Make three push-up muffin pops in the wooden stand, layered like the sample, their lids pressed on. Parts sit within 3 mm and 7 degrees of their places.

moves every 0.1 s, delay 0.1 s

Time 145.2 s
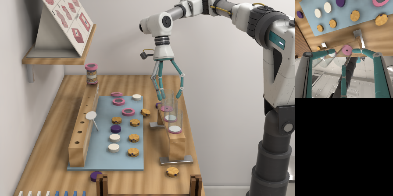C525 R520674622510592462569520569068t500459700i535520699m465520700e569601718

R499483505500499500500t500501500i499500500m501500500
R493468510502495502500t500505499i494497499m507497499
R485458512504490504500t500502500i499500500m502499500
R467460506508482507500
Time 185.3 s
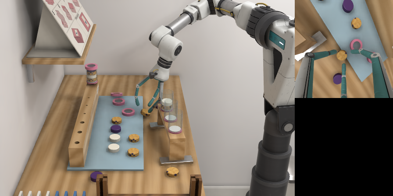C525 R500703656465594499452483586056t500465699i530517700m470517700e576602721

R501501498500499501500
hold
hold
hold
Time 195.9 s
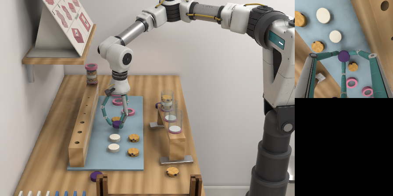C525 R472701619494600503447495585038t500475699i522513699m478512699e528599683

R542448502
R544449502
R545450502
R546450502
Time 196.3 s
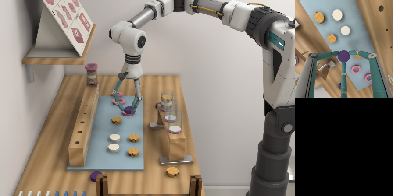C525 R485685620494600503447495585038t500475699i522513699m478512700e535590691

R547451502e523483521
R548453503e523483519
R550455502
R551460503
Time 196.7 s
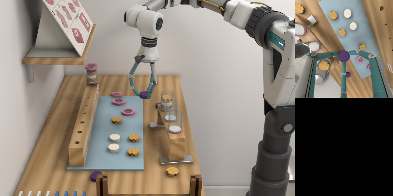C525 R500669621494600502447495585038t500475699i522513699m478512700e542584698

R550474502
R546489502
R533504501
R519511500i498498499
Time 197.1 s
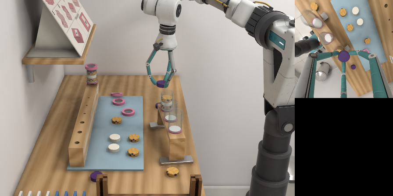C525 R517659622494600503447495585038t500475699i522513699m478512700e549582703

R507510500
hold
R501501499i499499500
hold
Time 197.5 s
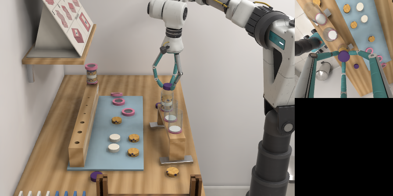C525 R521662622495600503447495585037t500475699i522512699m478512700e550583704

hold
R500502497m501499499
R499504495i498499499
R499507495
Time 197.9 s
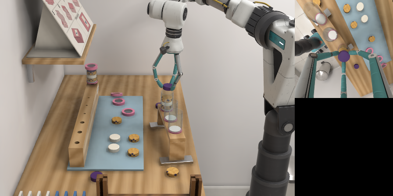C525 R521662622495600503447495585038t500475699i522512699m478512699e550584704

R499508496e500500500
Rt500501500i500499500m501500500
Rt500499500i501500500m500501500
Rt500498500i502501500m499501500
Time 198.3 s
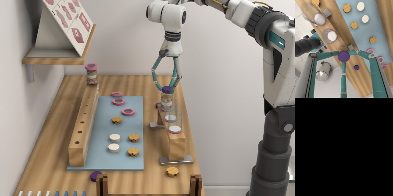C525 R520665621495600503447495585038t500475699i522512699m478512699e548583703

Rt500497500i502501500m498501500
Rt500496500i503502500m496502500
Rt500496500i503503500m496502500
Rm497502500
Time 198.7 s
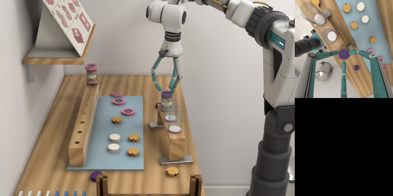C525 R520665621495600503447495585043t500471700i524513699m476513699e548583703

hold
hold
hold
R501493499t500494500i505503500m495503500
R499486502500501500500t500489500i510505500m491506500
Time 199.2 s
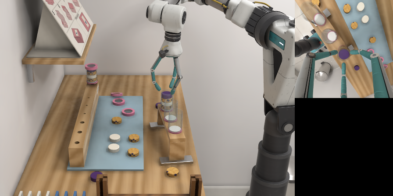C525 R520665621495600503447495585050t500469700i527516699m473515699e548583703

R492480512499502500500
R484479525498504499500
R475489540496506499500
R468501549495507498500
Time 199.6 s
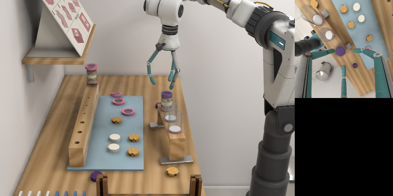C525 R517659626495600501449496586070t500458700i536521699m464521699e552583706

R465513553495508498500
R465520554495508498500
R465523553495509499500
R466526552494510499500e523514513
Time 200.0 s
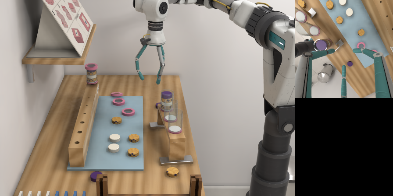C525 R505664643498600495457504590071t500458700i536521699m464521699e562590714

R467527551494510498500
R467528551494510498500
R467530551494510498500
R467530550494510499500
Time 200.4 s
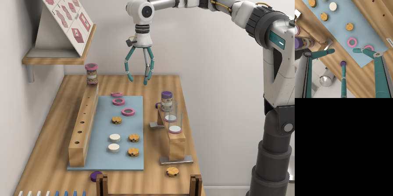C525 R494673660500599488468512594071t500458700i536521699m464521699e568595717

R468531550494511499500
R468532549494510499500
R468533549494510498500
R468533549494509499500
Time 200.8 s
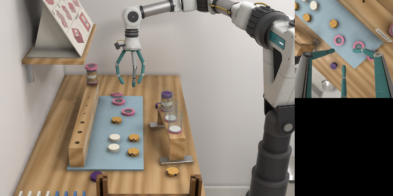C525 R482684677501598480480520596071t500458700i536521699m464521699e567598717

R468534549495509499500
R469534548495509499500e470513482
R471534545496508499500e467518478
R474531540497507500500
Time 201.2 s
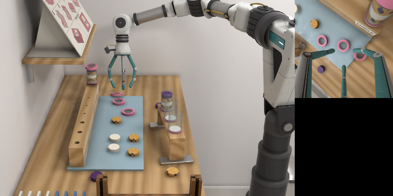C525 R472696693501596473491527596071t500458700i536521699m464521699e559602713

R481525530
R488518519499503501500
R495509509
R499503503
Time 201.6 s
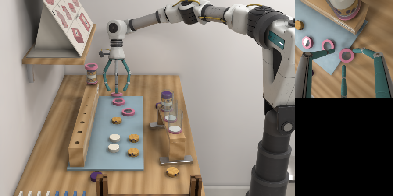C525 R465705703500595470496530595071t500458700i536521699m464521699e550608707

hold
hold
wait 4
R503497499
hold
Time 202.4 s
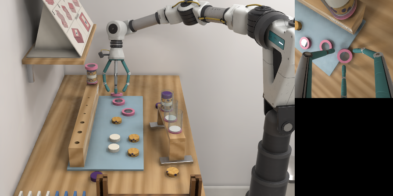C525 R464706704499595470496530595071t500458700i536521699m464521699e550609706

hold
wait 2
R502502498t500502500i497499500m502498500
R503506498500500499500t500507499i492496499m508495499
R503510498t500502500i498499500m502499500
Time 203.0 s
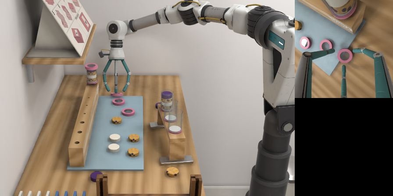C525 R464705704499595470496530595070t500458700i536520699m464521699e550609706

R503510498m499501500
R503507499m496502501
R502502499
R502500499
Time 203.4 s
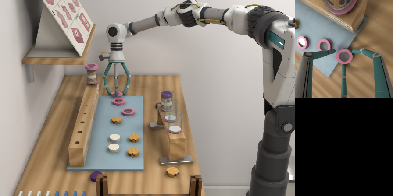C525 R465709704500595470496530595065t500461699i533519699m466519699e549611705

Rt500503500i498499500m503499500
Rt500505500i496498500m504498500
Rt500505500m504498500
Rt500505500i496498500m504497500
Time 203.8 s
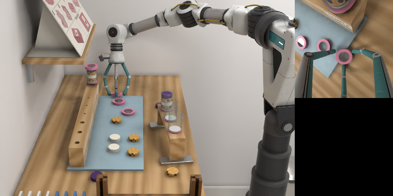C525 R465710704500595470497530595064t500462700i533519699m467519700e549612705

Rt500505500i496498500m504497500
Rt500501500i496498500m504498500
Rt500504499i496497499m505497499
Rt500508498i491494498m510494497
Rt500509498i490494498m511494497
hold
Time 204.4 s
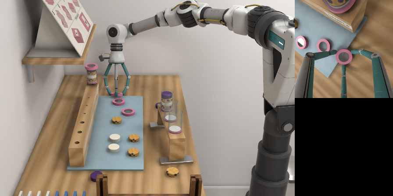C525 R465710704500595470497530595054t500467699i529517699m471517700e549612705

hold
R502490498i490494498
R504482495
R511470485501499501500
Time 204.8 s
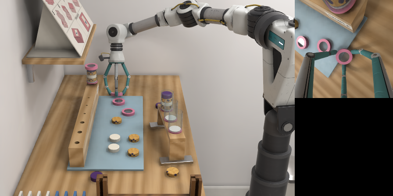C525 R465709704500595470496530595054t500468699i529517699m471517699e549611705

R520462472502498501500
R529457460504498501500
R534457452505497500500
R537459447505497500500
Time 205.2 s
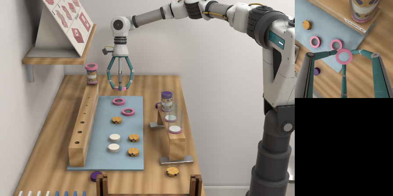C525 R471697695500596473495527596054t500468699i529517699m471517699e557604712

R538462445505497500500
R539463444506496500500
R539465444506496500500
R539466443506496500500i489494498m509493498
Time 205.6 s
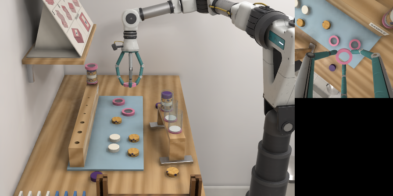C525 R483685677500598480491520597054t500468699i529517699m471517699e567599717

R539468443506496500500
R539469443507496500500e499487498
R540470442507496500500
R540470442506496500500
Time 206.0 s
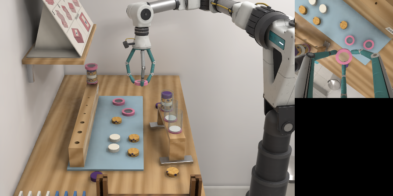C525 R496674659500599488486512598053t500468699i528517699m471517699e570597718

R541472442506497500500
R541474442506497499500
R541476441505497499500e473479482
R540480442505497499500e470478479
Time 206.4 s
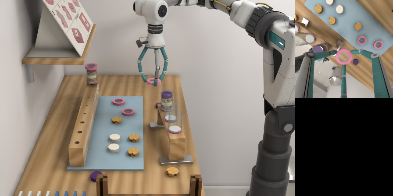C525 R509665640500600495483505598053t500467699i528517699m471517699e564591715

R537485447504497500500
R530495459503498500500
R520502473
R511505486
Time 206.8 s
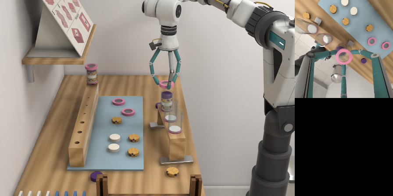C525 R520661624499600500480500598053t500467699i528517699m471517699e553584707

hold
hold
Ri491493498m510494498
hold
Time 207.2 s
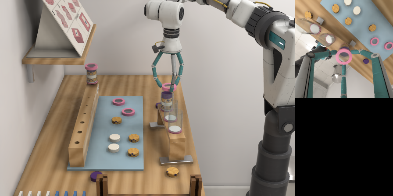C525 R522663622500600500479500598053t500467699i528517699m471517699e550583705

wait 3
R500499499
hold
R500500499
hold
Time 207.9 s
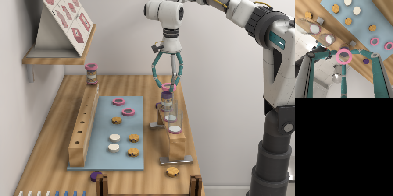C525 R522663622500600500480500598053t500467699i529517699m471517699e550584705

hold
hold
R499500498
R497502497
R497505496
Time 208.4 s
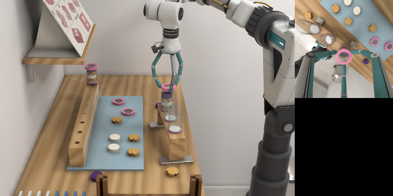C525 R521663622500600500479500598053t500467699i529517699m471517699e550584705

R499506497
R500505498
R501502499
Ri490494497
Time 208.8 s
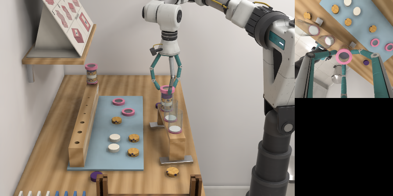C525 R520665621500600500479500598053t500467699i529517699m471517699e549584704

hold
hold
hold
R502500499
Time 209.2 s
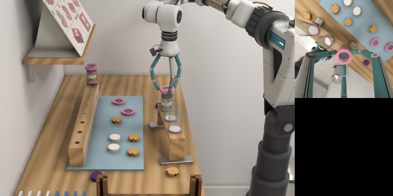C525 R520666621500600500479500598053t500467699i529517699m471517699e549584704

R502502499
R502503499
R501504499
R501504499
hold
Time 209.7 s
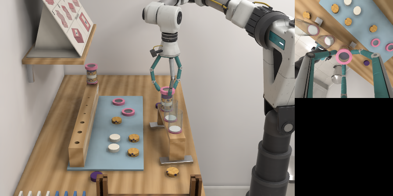C525 R520667621500600500479500598053t500467699i529517699m471517699e549585704

hold
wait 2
R501500499
Rt500505499i492495498m508496498
Rt500502500i497498500m503498500
